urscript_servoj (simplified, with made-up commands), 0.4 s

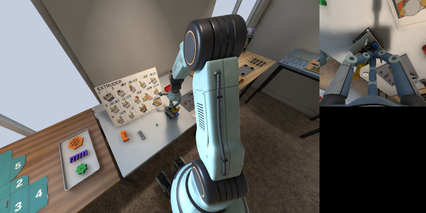R joints 26 23 111 6 38 37, 380 -204 858, -2 0 -100, 37 -93 0, 3, tips 0 -8 147, 8 5 146, -9 5 147. Torso joints 221. Base. Head -36 51. Camera 37 165 1463, 51 -37 -78, -59 -81 0
servoj([0.4623, 0.3986, 1.9402, 0.1030, 0.6677, 0.6484])
rq_move(250)
set_thumb([0.000, -0.008, 0.147])
set_index([0.008, 0.005, 0.146])
set_middle([-0.009, 0.005, 0.147])
set_torso([0.221])
set_base([0.000, 0.000, 0.0000])
set_head([-0.6299, 0.8913])

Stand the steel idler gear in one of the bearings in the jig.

servoj([0.4599, 0.3927, 1.9426, 0.1022, 0.6709, 0.6516])
rq_move(255)
set_thumb([-0.001, -0.002, 0.144])
set_index([0.002, 0.002, 0.143])
set_middle([-0.001, 0.000, 0.143])
set_base([0.000, 0.000, 0.0001])
set_head([-0.6278, 0.8915])
